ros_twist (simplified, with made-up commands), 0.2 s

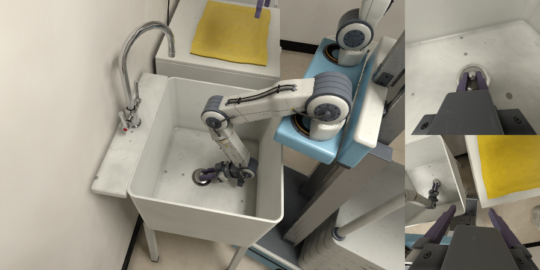R 592 -146 1162, 0 0 -100, 0 -100 0, 80. L 577 238 575, 71 12 -69, 17 -99 0, 19. Camera 342 811 1671, 25 -55 -79, -87 -48 6

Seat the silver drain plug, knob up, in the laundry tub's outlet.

right_twist: {linear: {x: 0.000, y: 0.000, z: 0.000}, angular: {x: 0.00, y: 0.00, z: 0.00}}
right_gripper: {position: 0.080}
left_twist: {linear: {x: -0.003, y: 0.000, z: -0.039}, angular: {x: 0.00, y: 0.00, z: 0.00}}
left_gripper: {position: 0.000}
